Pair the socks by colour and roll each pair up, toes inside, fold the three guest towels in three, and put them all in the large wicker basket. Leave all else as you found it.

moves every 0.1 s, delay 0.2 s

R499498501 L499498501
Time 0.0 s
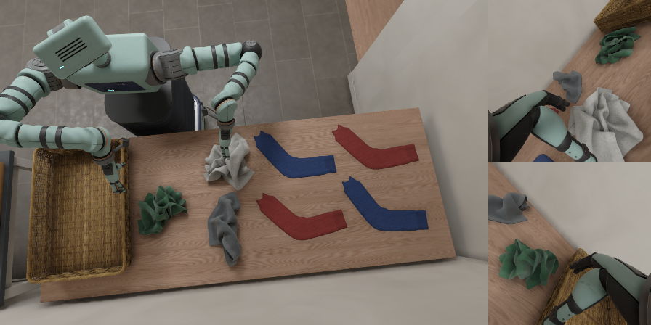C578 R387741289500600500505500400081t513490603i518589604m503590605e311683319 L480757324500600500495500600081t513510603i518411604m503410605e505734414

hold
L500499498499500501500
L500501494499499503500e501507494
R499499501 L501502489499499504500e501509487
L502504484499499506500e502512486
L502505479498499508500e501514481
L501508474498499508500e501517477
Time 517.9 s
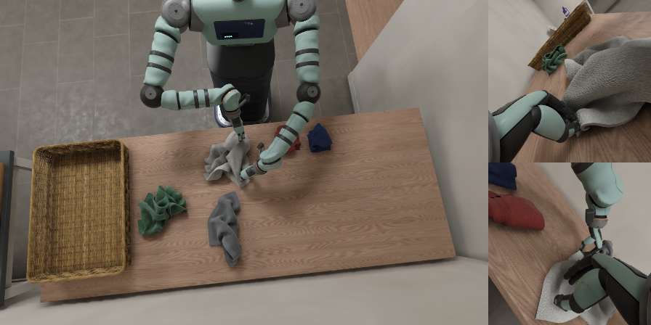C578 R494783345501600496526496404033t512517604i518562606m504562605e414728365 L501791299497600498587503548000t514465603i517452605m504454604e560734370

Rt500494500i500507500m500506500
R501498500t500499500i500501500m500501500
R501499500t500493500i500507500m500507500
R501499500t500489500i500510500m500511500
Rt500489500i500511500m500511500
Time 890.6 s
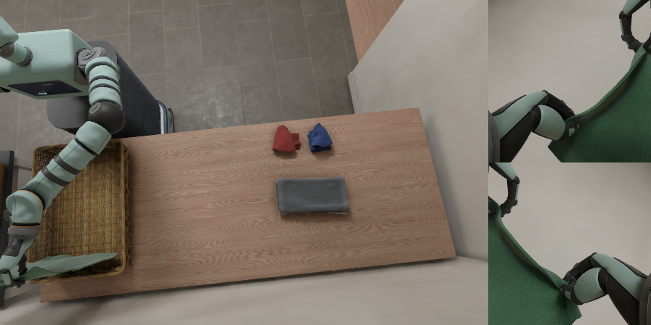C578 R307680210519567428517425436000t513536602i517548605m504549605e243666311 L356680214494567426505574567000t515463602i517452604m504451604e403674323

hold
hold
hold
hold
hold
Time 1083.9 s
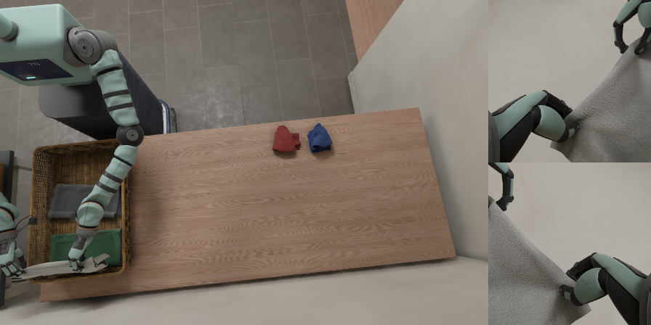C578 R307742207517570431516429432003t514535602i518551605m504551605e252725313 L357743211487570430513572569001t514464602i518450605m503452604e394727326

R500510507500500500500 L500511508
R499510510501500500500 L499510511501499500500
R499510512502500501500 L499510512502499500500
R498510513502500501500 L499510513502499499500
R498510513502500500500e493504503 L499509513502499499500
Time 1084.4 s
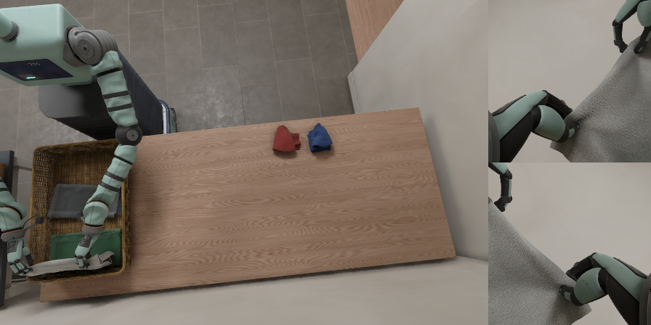C578 R307749209517571431517429431003t514535602i518551605m504551605e251730315 L357751214488571430512571570001t514464602i518450605m503452604e394732329

R499510513502500500500 L499509513503500500500e506504504
R499509512502500501500 L499509512503500500500e506503504
R499508512503500501500 L499509512502499499500e503505505
R499509513 L499508512502499500500
R499508513502501500500 L499507513502499500500
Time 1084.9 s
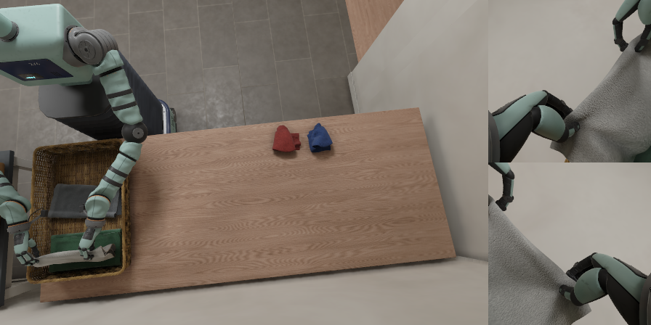C578 R306756216516574435517433428003t514535602i518551605m504551605e247733318 L356758220489574434512567573001t514464602i518450605m503452604e397737333

R499508513503501501500 L499508513502499499500
R499508513503500501500 L499507513503499499500
R499508513502500500500 L499507513503499500500
R499508513502501500500 L498507513503499500500
R499507512503501501500 L499507513503499500500
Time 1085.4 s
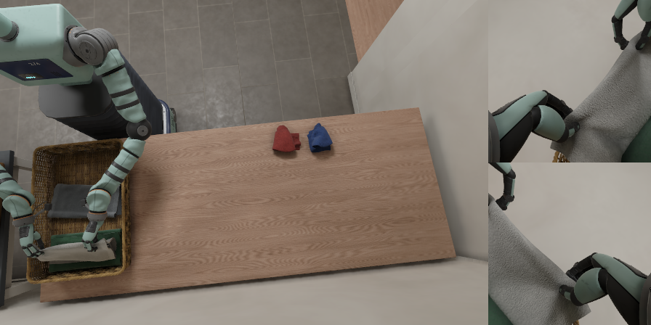C578 R306762222515577438518437425003t514535602i518550605m504551605e244737321 L355763227491577437511564576001t514464602i518450605m503452604e399741337

R499508512503500501500 L499507513502499500500
R499507513503500501500 L499508513503499499500
R498508513503501501500 L498507513503499499500
R499508513503501500500 L499507513503499500500
R499507513503500500500 L499507513503499500500
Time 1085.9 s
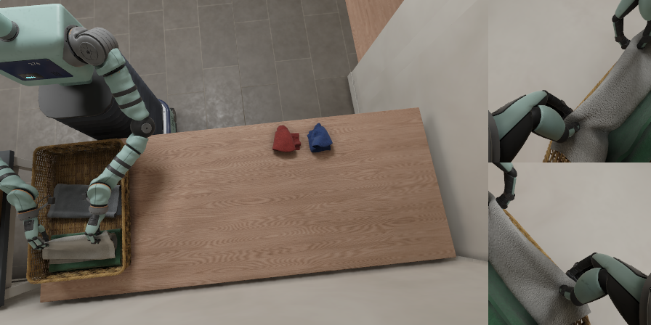C578 R305767229513581442518441421004t514534602i518550605m504551605e241740324 L355768234493581441510559580001t514465602i518450605m503452604e400744341

R499507513503500501500 L499507513503499499500
R499507513503501501500 L498506513504499499500
R499506511503501501500 L499504510
R500503508502500500500 L500503508502500500500
R500500504501500500500 Le502499499
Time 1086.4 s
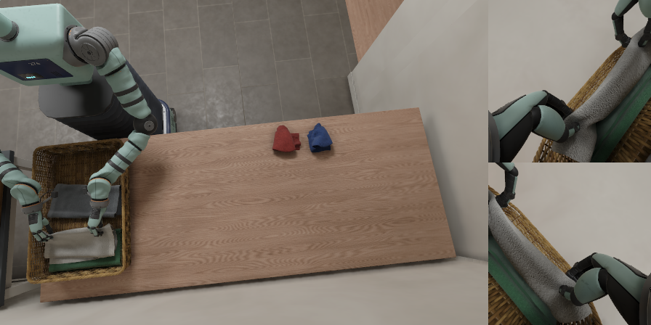C578 R304772236511584447517446418004t514534602i518550605m504551605e239743328 L354772241495584446508554584001t514465602i518450605m503452604e401747345

Re499497497 L500499502
hold
hold
hold
R499499504 L500499504500499500500
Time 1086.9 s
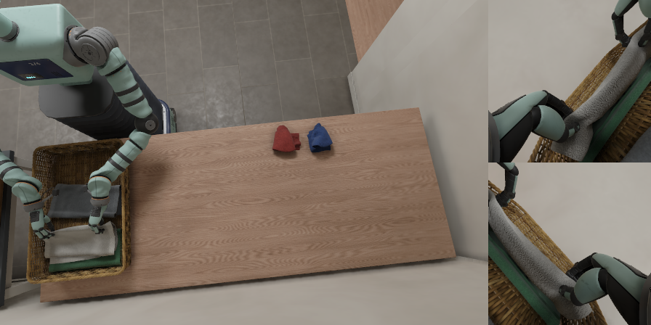C578 R304773237511585448517447417004t514534602i518550605m504551605e239742327 L354774242495585447508553585001t514465602i518450605m503452604e402748345

R499500507501500500500 L500500507
R500501510 L499501510501499500500
R500503512502501501500 L500503512502498500500
R500503513 L500503513502498500500
R499502513502501500500 L500502512502499500500
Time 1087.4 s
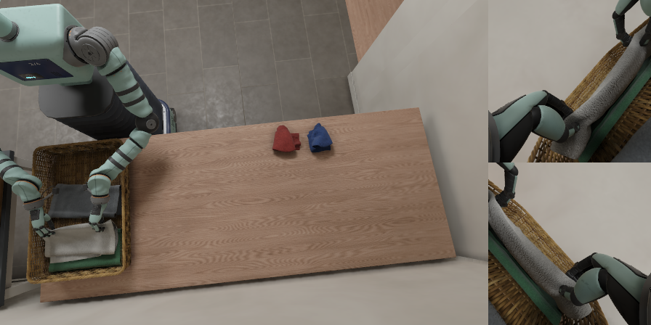C578 R304774240510586449517448416004t514534603i518550605m504551605e237744329 L354775245496586448507552585001t514465602i518450605m503452604e402750348

R499503512502501500500 L499502512502499500500
R500503511502501501500 L500503512502498500500e502502504
R500503511502501501500 L500503511502498500500e502502504
R500503511502501500500 L500503511503499499500
R500503511503501500500 L500502510503499500500
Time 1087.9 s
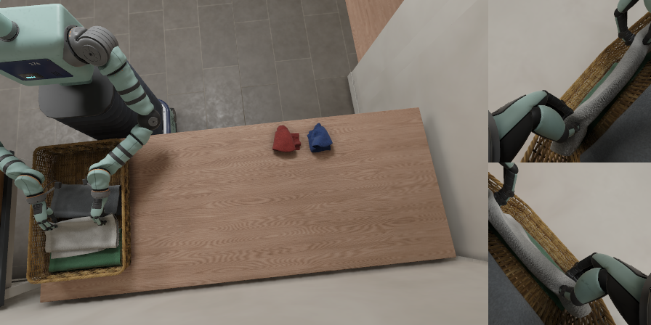C578 R304777246509588453516452414004t514534603i518550605m504551605e236747333 L354777251497587452504548587001t514465602i518451605m503452604e403752352

R500503510 L500502510502498500500
R500503509502500501500 L500503510502498500500
R500503509502500501500 L499503509502499500500
R500503508502500500500e498500501 L499502507502499500500
R500503506i499490497e498499500 L500502506
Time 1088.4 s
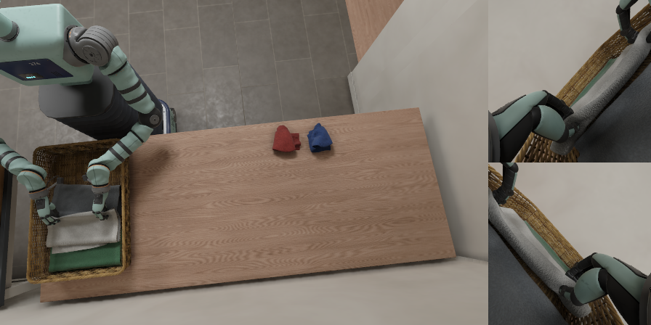C578 R304779252507590456515456412004t514534603i518550605m504551605e236749335 L354779256499590456502544590001t514465602i518451605m503452604e402754355

R499502505501500500500 L500502505501499500500
R499500504 L500501504
Ri499490496 L500500503
R500499501t501511496m500495498
R500499501
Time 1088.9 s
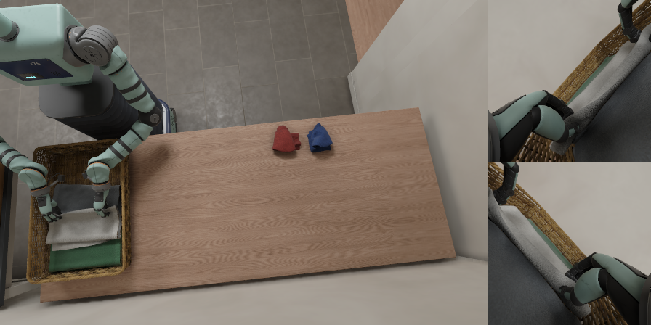C578 R304781254507591458515458411004t514533603i518549605m504550605e235749336 L353781259499591458500542591001t514465602i518451605m503452604e402755356

hold
hold
R500498502 L499498502500499499500
R500498504 L499497503
R499498505 L499497504
R499498505 L499497504
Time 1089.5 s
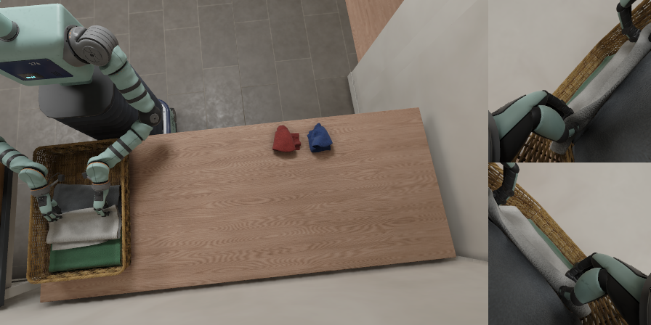C578 R304781255507591458515458411004t514533603i518549605m504550604e235749336 L353781259500591458500542591001t514465602i518451605m503452604e401756356

L499497503501500500500
R501498502501500501500 L500498502i499509497
Rt500507497i499493497m500497499 L500498502501500500500t500494498i500507498m501501500
R500497501501500500500t500499500i500499499m500501500 Lt499503501i500501500m500497501
R499497502502500500500t499492501i500504500m500503500 L500497501502500500500t499509502i500496501m500495502
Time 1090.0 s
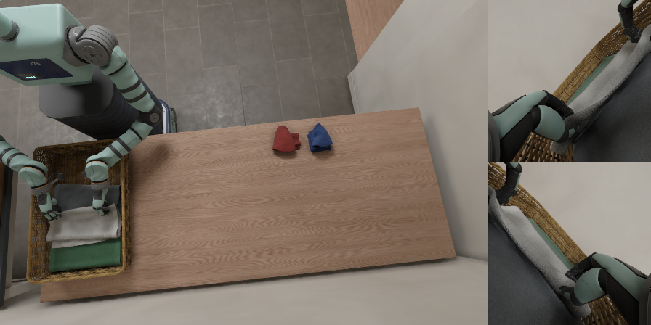C578 R304781256507591459516459410004t514533603i518549605m504550605e235749337 L353781260500591459500541591001t514465602i517451605m503452604e401756357

Rt499492502m499503501 L500497502t499509502
R500497502501501500500t499489502i500507501m499506501 L500497502501500500500t499512501i500493500m500494501
R500497502502500500500t500494501i500504501m500503501 L500498502502500500500t500504501i500498500m500498500
R500498503502500500500t500494500i500506500m500505500 L500498503502500500500t500506500i500494500m500494500
R500498503502500501500t500500499i500501500m500501500 L500497504502500500500t500501500i500499500m500498500
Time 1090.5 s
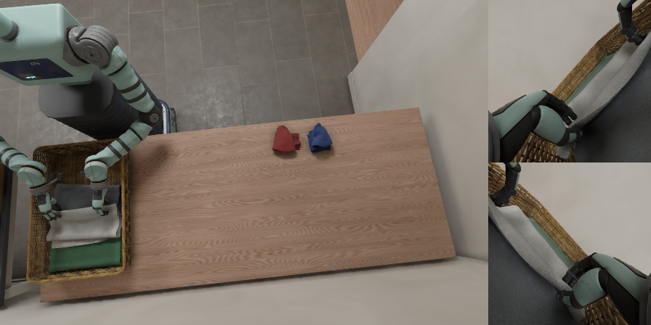C578 R303780257507592462515462409020t512523605i518556605m503556606e235749336 L353780261500592462500538592019t513477605i518445605m503445606e401756356

R500497504502500501500t500495500i500505500m500506500 L500497504502500500500t500506500i500494500m500494500
R499496504502500500500t500499500i500501500m500502500 L500497504502500500500t500501500i500499500m500499500
R499497505502500500500t500494500i500506500m500506500 L500497504502500500500t500506500i500494500m500494500
R499497504502500500500t500499500i500501500m500501500 L500496504502500500500t500501500i500499500m500499500
R500495503502500500500t500494500i500506500m500505500 L500495504502500500500t500506500i500494500m500494500
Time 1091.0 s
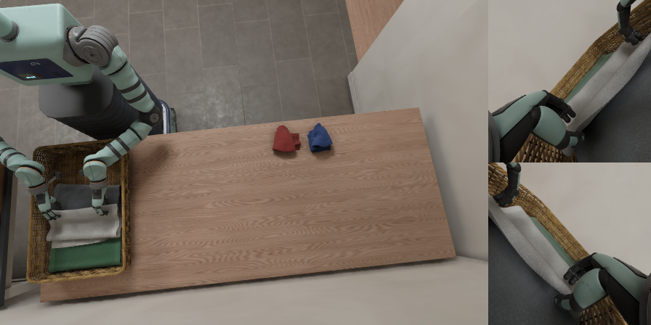C578 R303780258506594466516465408029t512519605i518560605m503560606e234749336 L353779263500594466500534594028t512481605i518440606m503440606e401756356

R500492503502500501500t500498500i500501500m500501500 L500493503502500500500t500501500i500499500m500499500
R500488503503500501500t500495500i500505500m500505500 L500488502503500500500t500506500i500495500m500495500
R500483502503500500500t500499500i500501500m500501500 L500482502503500500500t500501500i500499500m500499500
R500478502503500500500t500495500i500504500m500504500e499492492 L500478502503500500500t500505500i500495500m500495500
R500475502502500501500t500498500i500501500m500501500e499491491 L500475502t500501500i500499500m500499500
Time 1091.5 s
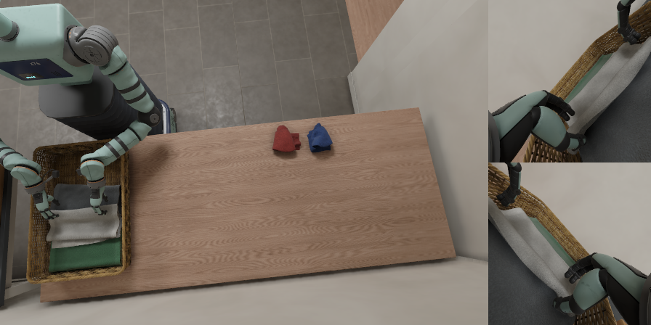C578 R303775260505595471516470406039t512514605i518565606m503565606e234748335 L353775264500595470500530595038t512486605i518435606m503435606e401755355

R499474503502500501500t501496500i500504500m500504500 L500474504502500499500t500505500i500496500m500496500
R499474505502500500500t501499500i500501500m500502500 L500474505502500499500t500502500i500499500m500499500e499495491
R499473507502500500500t500497500i500504500m500504500 L500473506502500500500t501504500i500496500m500497500e499495491
R499471508t500498500i500502500m500502500 L500472508t501502500i500498500e496496493
R499470509501500501500t500497500i500503500m500503500 L500470510501500500500t500503500i500497500m500497500
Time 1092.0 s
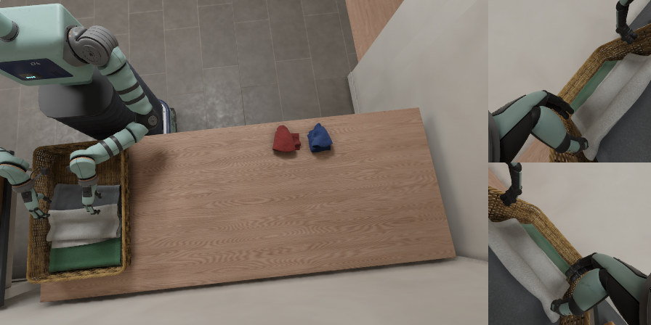C578 R302761262505597475516474405045t513510605i518568606m503569606e234744331 L353761266501597474500526597045t512490605i518432606m503432606e400753351

R499470510 L500469510501500500500
R499474509501500500500t500498500i500502500 L500474509501500500500t500502500i500498500m500498500
R499481507 L500481507
R500489504 L500490504
L500496502
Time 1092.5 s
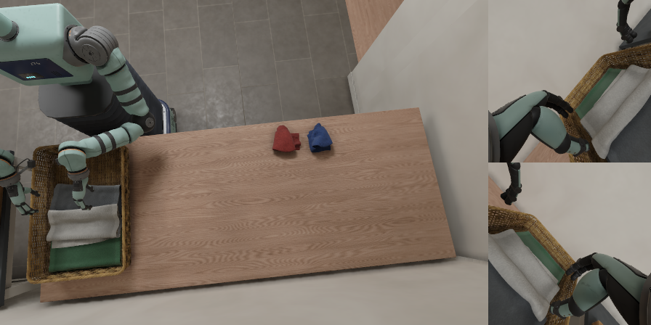C578 R302748266504597476516476404052t513507605i518572606m503572606e235742329 L353747271500597476500524597052t513493605i518428606m503428606e396752348

R500498501
hold
hold
B500502500
B499507500
B498512500
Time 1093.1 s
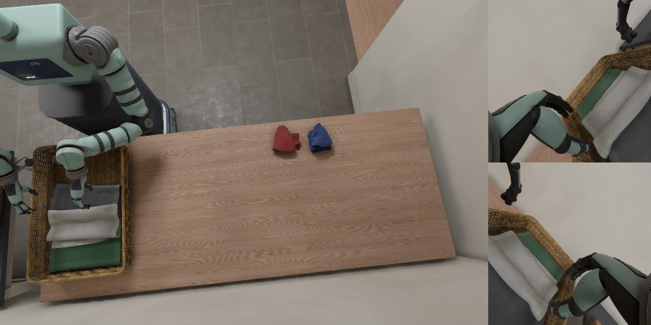C578 R302747266504597476516476404052t513507605i518572606m503572606e235742328 L353747271500597476500524597052t513493605i518428606m503428606e396752348

B497516500
B497521500
B496526500
B496530500
B495534501
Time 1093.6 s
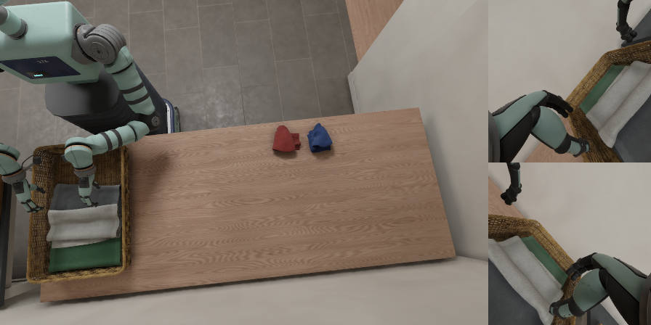C578 R312747269504597476516476404052t513507605i518572606m503572606e245742331 L363747273501597476500524597052t513493605i518428606m503428606e406752351

B494538501
B493542500
B493546500
B493550501
B492553501
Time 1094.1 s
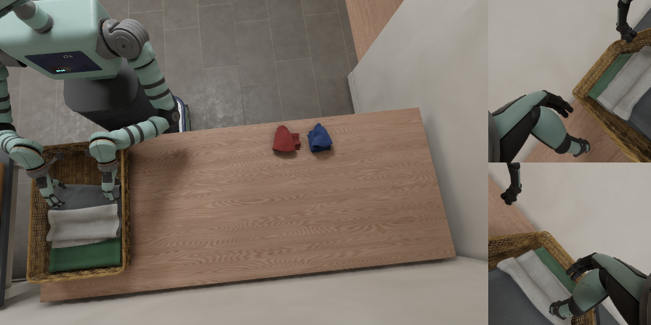C578 R333747274504597476516476404052t513507605i518572606m503572606e267742336 L384747279501597476500524597052t513493605i518428606m503428606e428752356

B491557500
B491560500
L501498502 B491562501
B491564501
B490566500
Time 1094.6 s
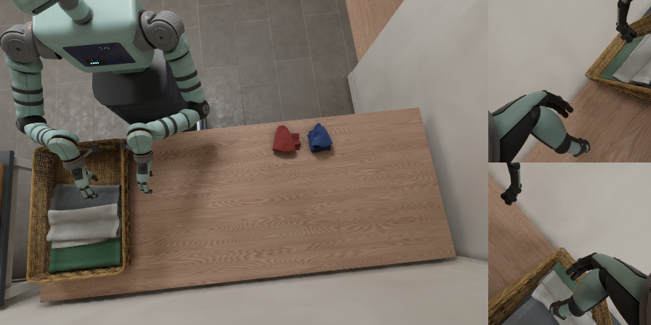C578 R365747282504597476517476404052t513507605i518572606m503572606e299742344 L417747287501597476500524597052t513493605i518428606m503428606e459752364

B490568500
B490569501
B489571501
B489572501
B489572500
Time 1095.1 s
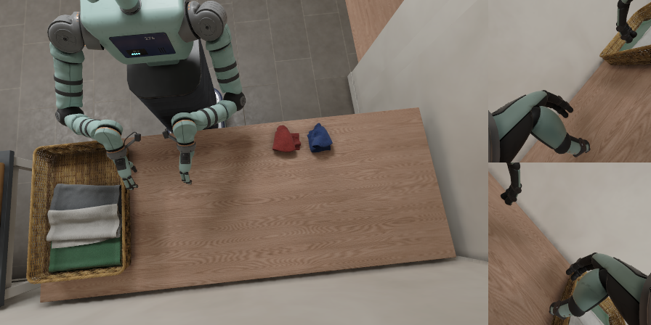C578 R403747291504597476517476404052t513507605i518572606m503572606e336742353 L454747296501597476500524597052t513493605i518428606m503428606e497752373

B489572500
B489572501
B489572501
B489571501
B490570500
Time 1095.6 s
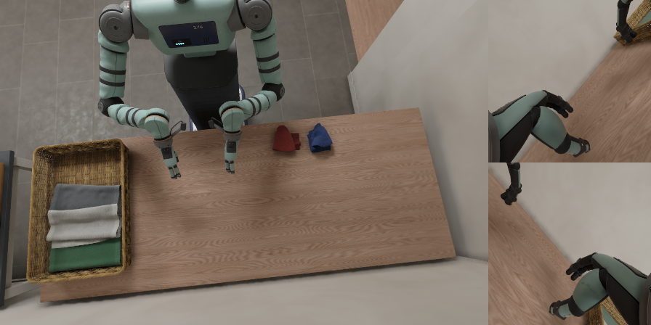C578 R443747301504597476517476404052t513507605i518572606m503572606e376742363 L494747306501597476499524597052t513493605i518428606m503428606e536752384

B490569500
B490568501
B490565501
B491563500
B491561500
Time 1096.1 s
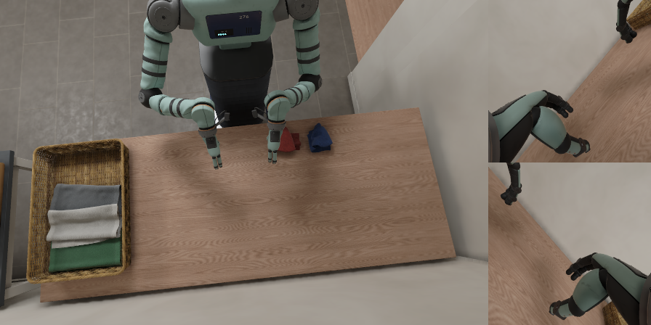C578 R481747311504597476517476405052t513507605i518572606m503572606e414742372 L532747316500597476499524597052t513493605i518428606m503428606e574752393

B491558501
B491554501
B492551500
B493548500
B494545501
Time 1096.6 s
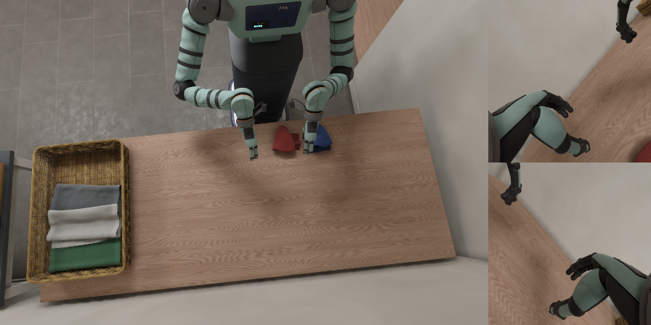C578 R513747319504597476518476405052t513507605i518572606m503572606e445742380 L563747324500597476499524597052t513493605i518428606m503428606e605752402

B494541501
B494536500
B495532500
B496528500
B497523500
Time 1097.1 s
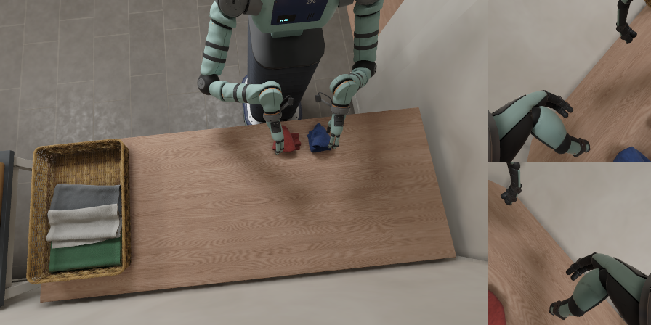C578 R534747324504597476518476405052t513507605i518572606m503572606e466742385 L585747330500597476499524597052t513493605i518428606m503428606e627752407

B497519500
B498514500
B499509500
B499505500
hold
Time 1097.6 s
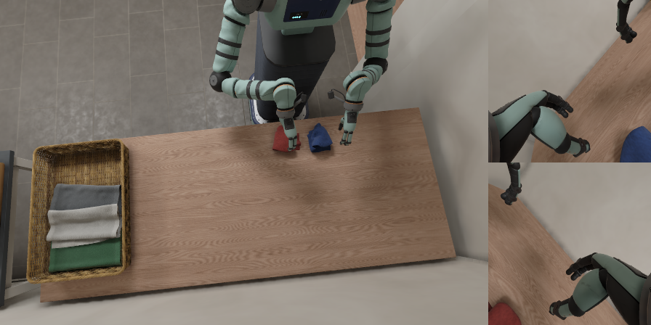C578 R544747327504597476518476405052t513507605i518572606m503572606e476742388 L595747332500597476499524597052t513493605i518428606m503428606e636752409

hold
hold
hold
hold
hold
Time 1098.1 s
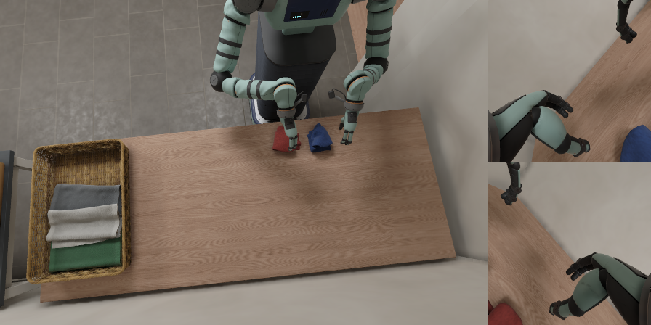C578 R543747327504597476518476405052t513507605i518572606m503572606e476742388 L594747332501597476499524597052t513493605i518428606m503428606e636752410

Lt500506500i500492499m500496500
Lt500519497i500479494m500485497
Lt498530491i500468488m500475493
Lt499530487i500470486m500468488
Lt500522486i500480488
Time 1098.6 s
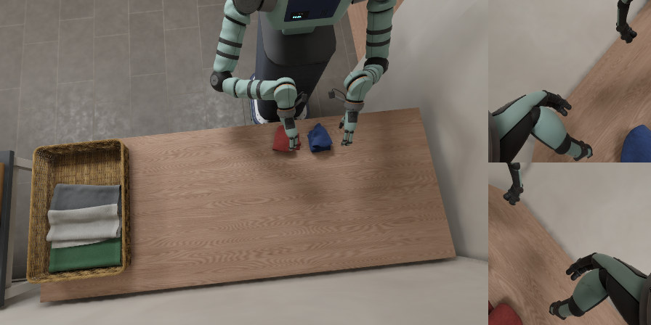C578 R544747327504597476518476405052t513507605i518572606m503572606e476742388 L595747332501597476499524597081t512509603i518410601m503415603e636752410

Lt501512491m501485491
Lt501505495m501493495
Lt501502497
Rt500499500 Lt500501499m500498499
Rt500494500i500507499m500504499
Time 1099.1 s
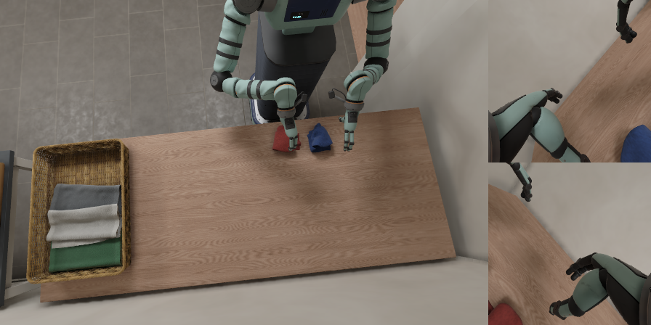C578 R544747327504597476518476405052t513507605i518572606m503572606e476742388 L595747332501597476499524597081t513531589i518390589m504390591e636752410

Rt500481498i500521495m500515497
Rt500470491i500530489m500525493
Rt500469485i499528487m500532488
Rt499478487i500520488
Rt500489491m500516491
hold
